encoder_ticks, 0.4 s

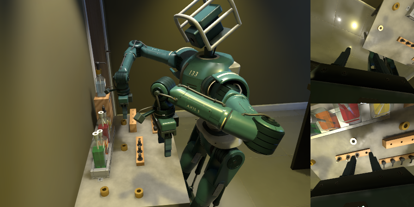R joints 105 43 -111 114 96 -76 79, 409 -162 193, 0 -1 -100, -17 -98 0, 38. L joints 116 80 -93 122 106 -106 44, 337 344 327, 1 0 -100, 0 -100 0, 68. Torso joints 441. Base. Camera 516 990 821, -21 -87 -45, -97 25 -3
3248,2532,783,3346,3140,1183,2944,38,3365,2956,986,3437,3251,843,2554,68,441,0,0,2048

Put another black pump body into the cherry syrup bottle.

3154,2427,732,3408,3008,1272,3139,38,3365,2955,987,3437,3252,843,2554,68,440,0,0,2048
